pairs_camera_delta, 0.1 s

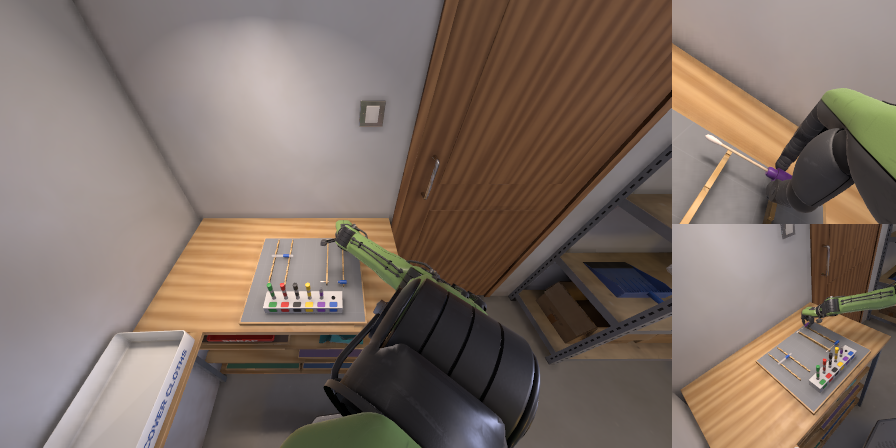R 17 61 950, -3 53 85, -1 -85 53, 4, tips 15 32 125, 16 59 126, 6 43 72, -10 41 64. Base. Head -51 44. Camera 759, 0 -72 -69

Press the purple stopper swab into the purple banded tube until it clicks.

position x=-6 y=-5 z=-17 rotation rx=+4.0 ry=-4.8 rz=-8.8 grip=-4 thumb thumb_x=+0 thumb_y=+3 thumb_z=-1 index index_x=+0 index_y=-2 index_z=-1 middle middle_x=+0 middle_y=+0 middle_z=+0 ring ring_x=+0 ring_y=+0 ring_z=+0
